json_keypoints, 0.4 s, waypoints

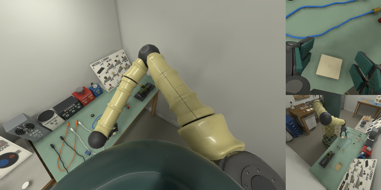R 453 150 818, 59 -4 -81, -6 -100 0, 84. Base. Camera 127 -18 1488, 64 -15 -75, -23 -97 0
{"arm": {"points": [382.7, 154.1, 914.5, 456.3, 201.9, 817.5, 450.3, 97.8, 817.7]}, "base": [0.0, 0.0, 0.000]}

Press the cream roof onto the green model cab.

{"arm": {"points": [382.1, 152.1, 915.2, 455.8, 199.9, 818.2, 449.8, 95.8, 818.4]}, "base": [0.0, 0.0, -0.001]}
